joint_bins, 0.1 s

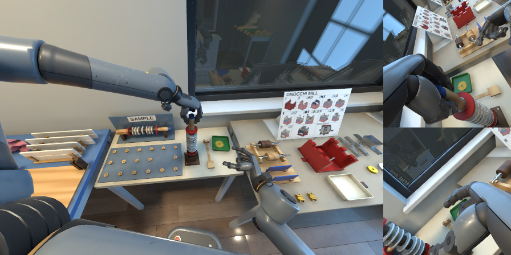R joints -27 46 -31 133 -29 -22 137, 433 -115 228, 43 84 -33, 86 -49 -13, 50, tips 16 1 123, 28 91 125, 6 44 74, -13 40 66. L joints 113 72 -112 122 111 -28 -5, 527 71 326, 0 0 -100, -44 90 0, 18, tips 17 -29 123, 25 -63 124, 6 -64 124, -14 -43 56. Torso joints 729. Head 8 47. Camera 129 12 716, 67 10 -73, 15 -99 0

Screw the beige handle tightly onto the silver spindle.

128 128 128 128 128 128 128 133 128 128 128 128 128 128 128 128 128 128 128 128 119 127 139 121 141 119 105 7 128 128 128 128 128 128 128 128 128 128 128 128 128 128 128
